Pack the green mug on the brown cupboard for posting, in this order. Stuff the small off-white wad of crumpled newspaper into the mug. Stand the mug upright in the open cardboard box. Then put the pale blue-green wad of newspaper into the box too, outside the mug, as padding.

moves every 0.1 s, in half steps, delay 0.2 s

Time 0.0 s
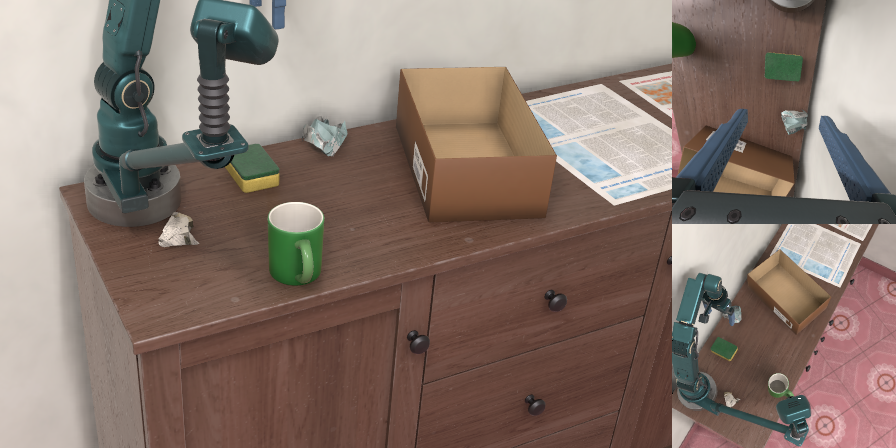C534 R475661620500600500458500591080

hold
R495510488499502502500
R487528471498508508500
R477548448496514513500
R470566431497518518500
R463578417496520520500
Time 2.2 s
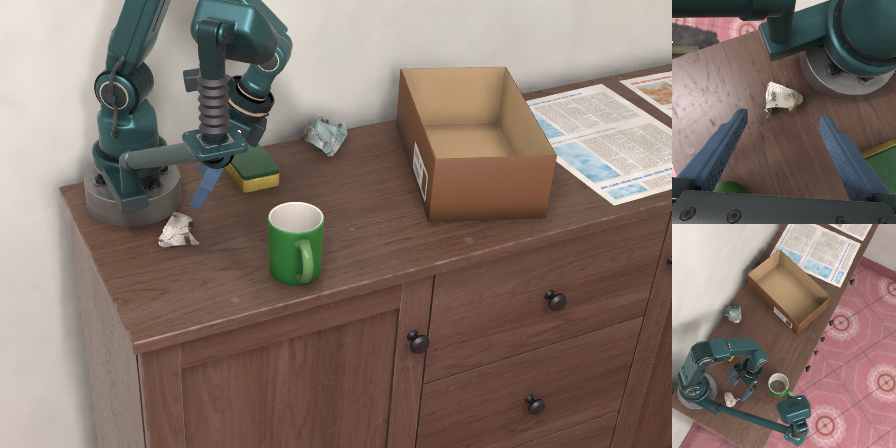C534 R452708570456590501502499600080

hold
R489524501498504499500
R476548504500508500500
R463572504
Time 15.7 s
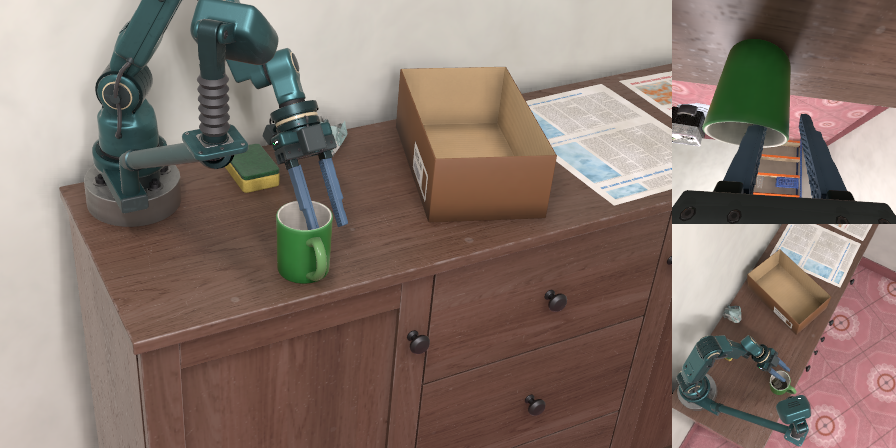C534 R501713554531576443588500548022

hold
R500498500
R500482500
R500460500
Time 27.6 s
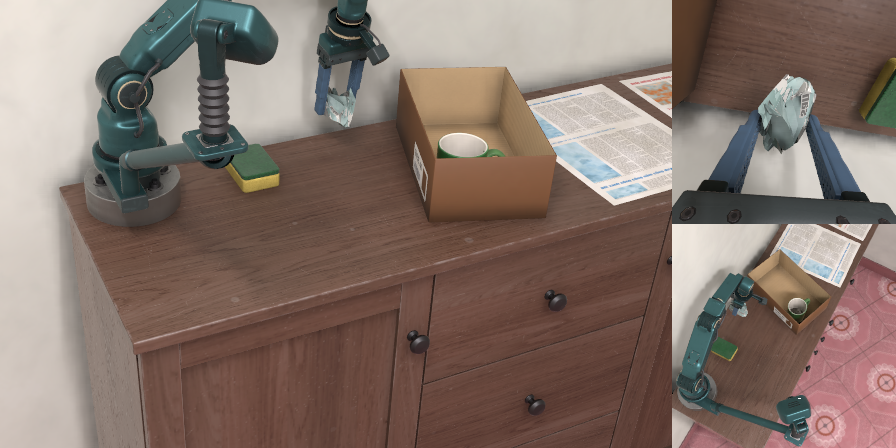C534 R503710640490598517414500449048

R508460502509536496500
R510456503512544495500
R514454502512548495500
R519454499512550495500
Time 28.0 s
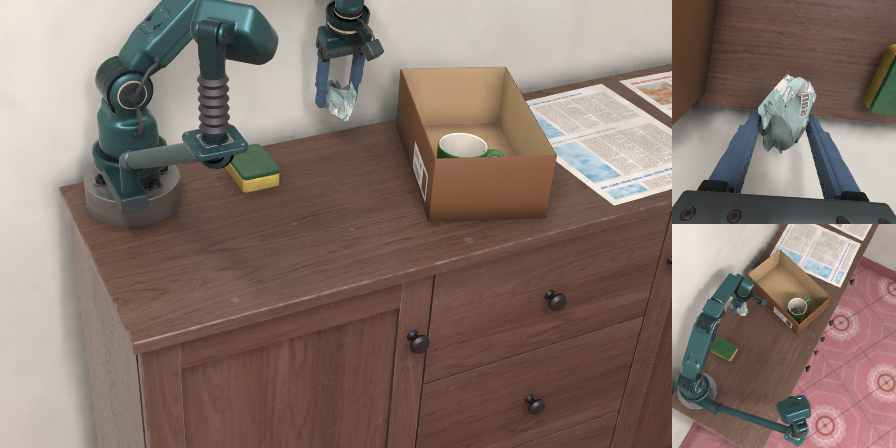C534 R504704640496597523406504467048

R523456498512550495500
R528458498512550495500
R532460497512550495500
R537462496512550495500
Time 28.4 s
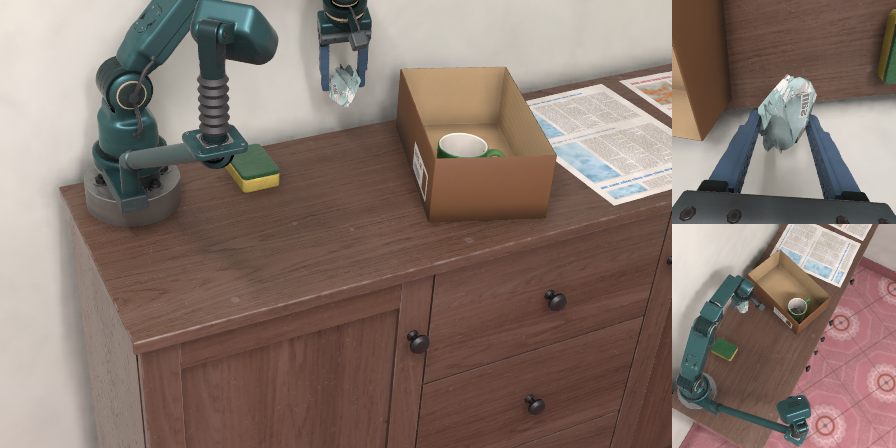C534 R508697640506596529401508494048

R541466495512548493500
R545468494512548493500
R548472491512550493500
R553474490512550493500
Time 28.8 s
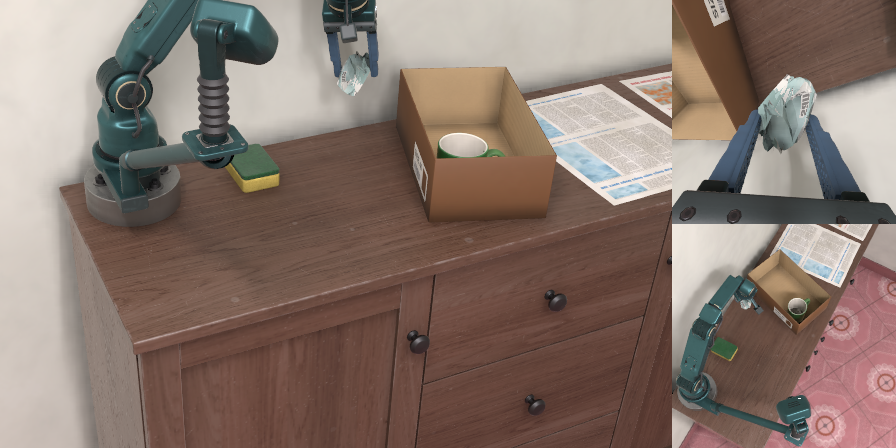C534 R513692639516593532402511518048

R557476489512550493500
R562478488512550493500
R564480487512550495500
R566482486512550493500
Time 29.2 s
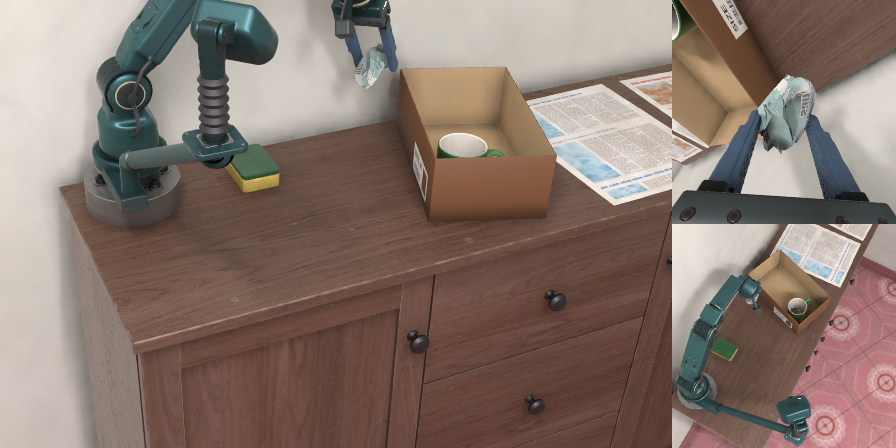C534 R523687637530590531413512548048

R571486483512550493500
R576488482512550493500
R580492481512550493500
R582494482512548493500
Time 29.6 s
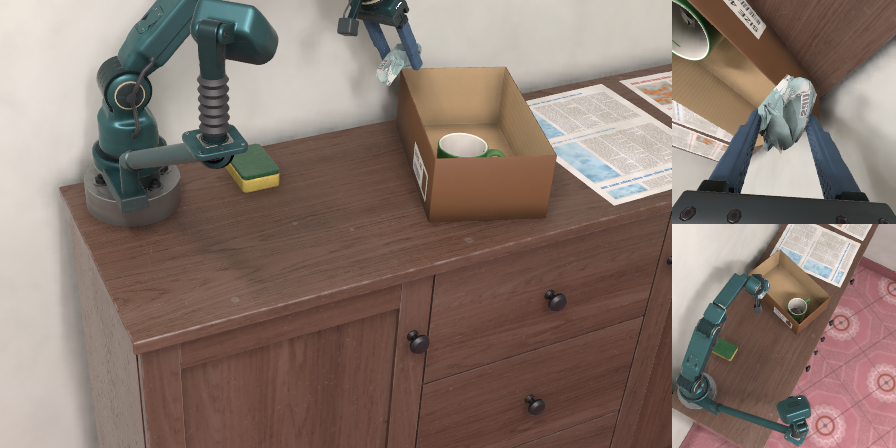C534 R533685635540587528428511568048

R573498484512548493500
R566508486512548493500
R564536487512546495500
R565568490510544495500
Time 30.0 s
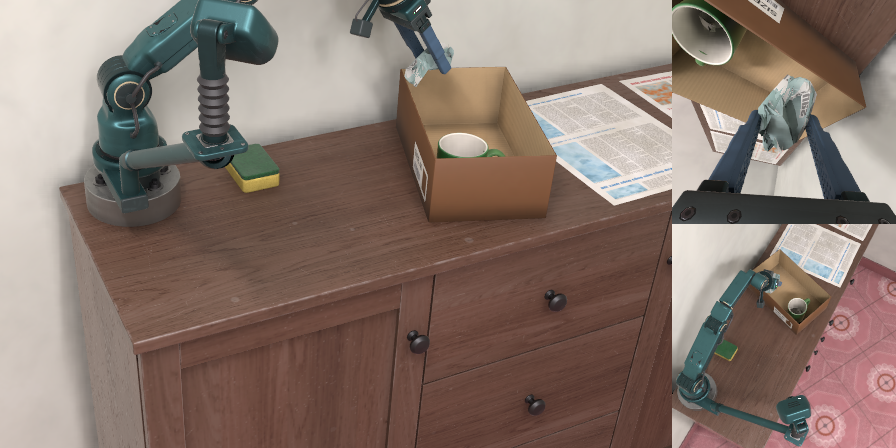C534 R546685632550584521452507587048

R560600494510538495500
R552618498508534494500
R541622501507530496500
R535616502507526496500
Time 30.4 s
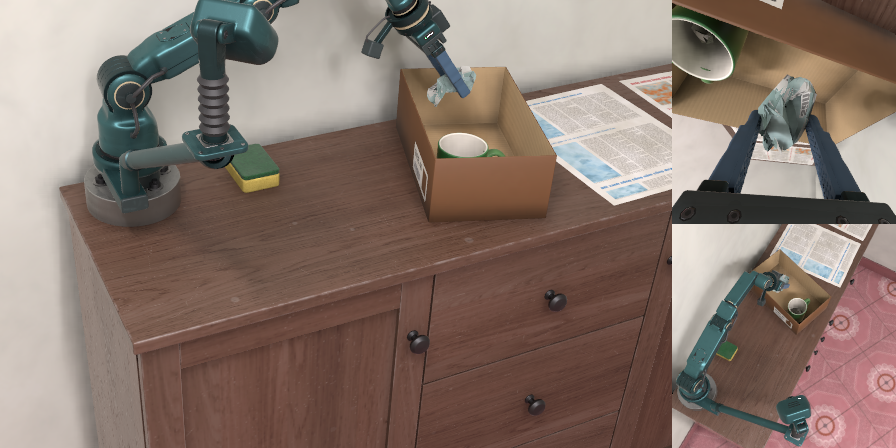C534 R555698630556582514470504595048

R529600502505522497500
R522582502505518497500
R518562501503514497500
R512546501502510499500
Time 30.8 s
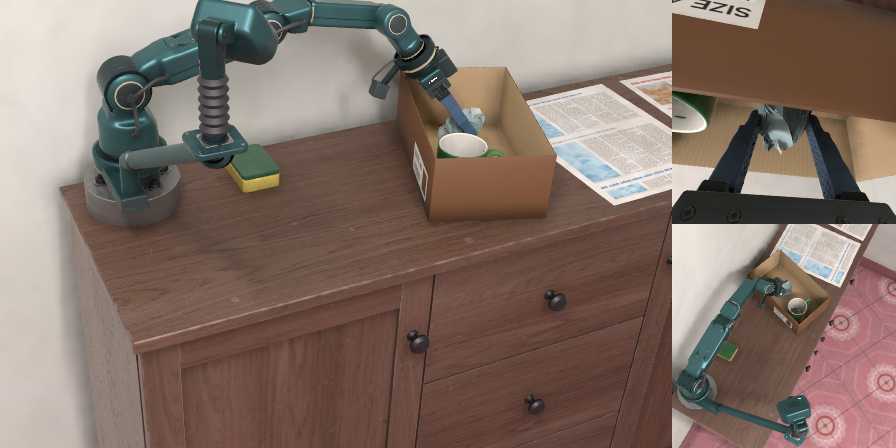C534 R560715631559581509483501599048

R508528500
hold
hold
R500502500
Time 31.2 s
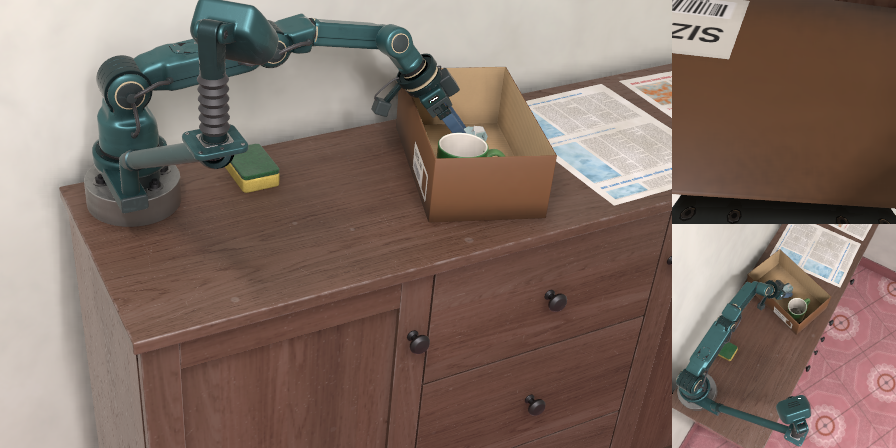C534 R561721631560580507487500599048

hold
hold
R500502500500500500532
hold
hold
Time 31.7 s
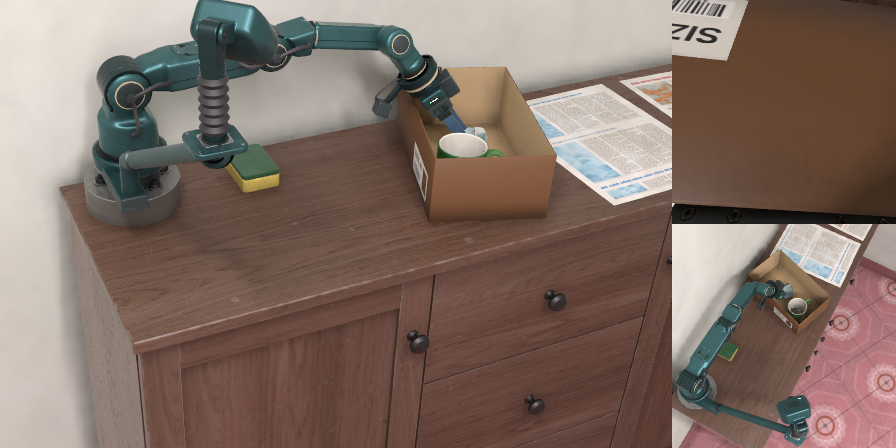C534 R561721631559580507487500599049

hold
R496484499
R490456499
R484420498
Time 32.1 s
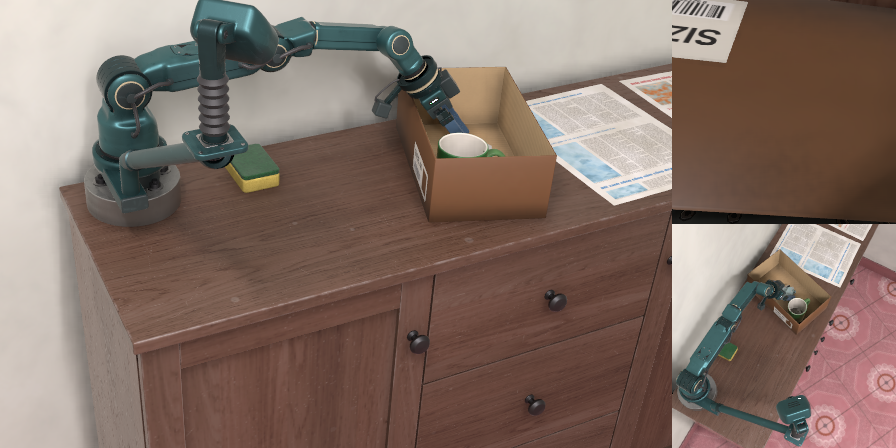C534 R561721631559580507488500599080

R478388498
R468370495
R456364494
R444374492
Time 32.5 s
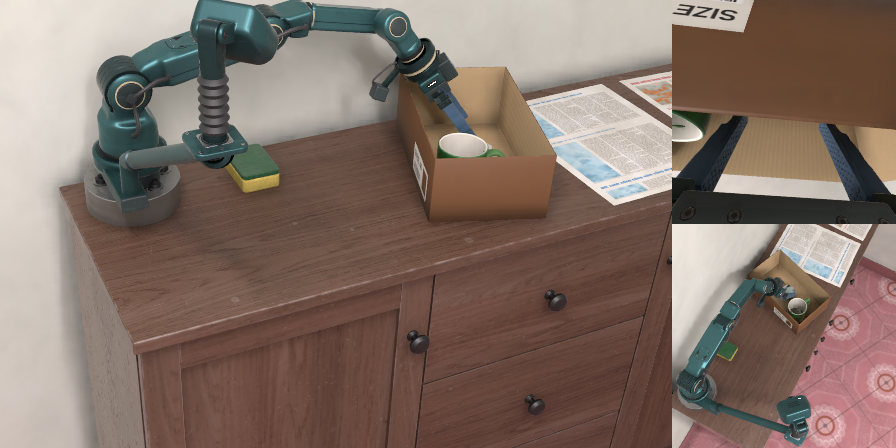C534 R559708630560580507488500599080

R432392491
R428416490
R430436490
R444456492
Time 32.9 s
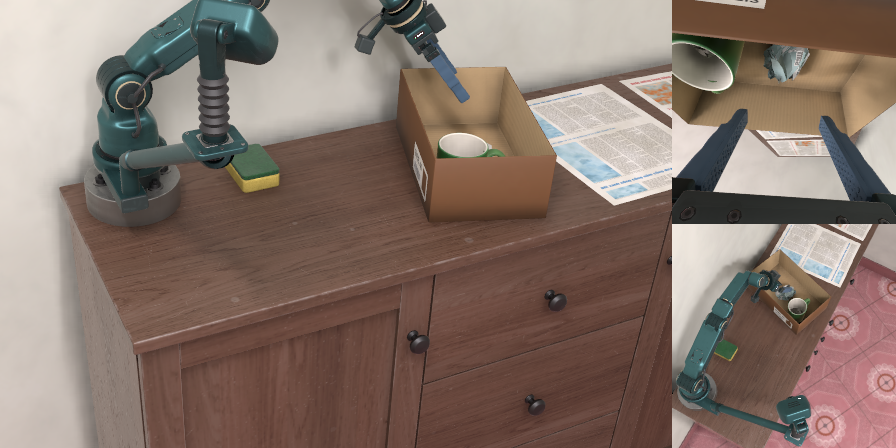C534 R550689629560580508487500599080

hold
R484490498
R494498498
hold
